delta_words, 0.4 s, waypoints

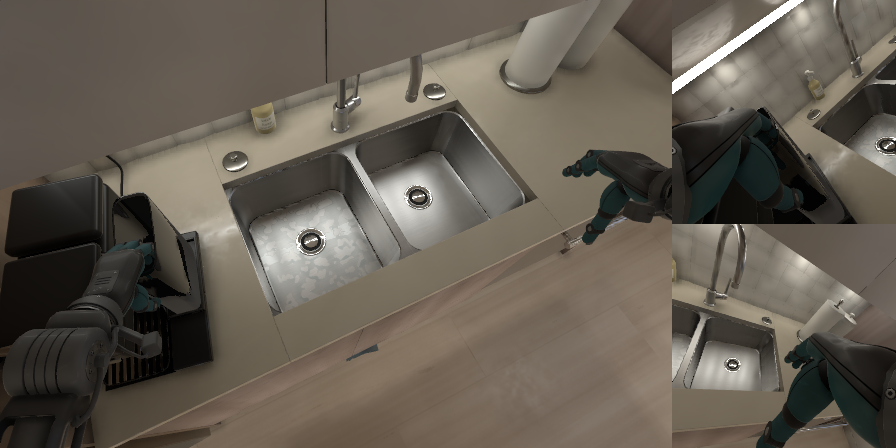R 391 493 287, -2 100 3, 6 -3 100, 96, tips 15 -12 123, 21 106 124, 4 106 125, -13 107 122. L -295 594 191, -1 97 22, 16 22 -96, 60, tips 15 -11 124, 21 -88 124, 4 -83 125, -12 -88 121. Base. Camera 803, 1 89 45, 100 -2 0

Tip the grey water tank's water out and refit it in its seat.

L left 2 up 1 away 2 ccw 1 close 2t500500500i500504501m500500500r500504501 B500500500
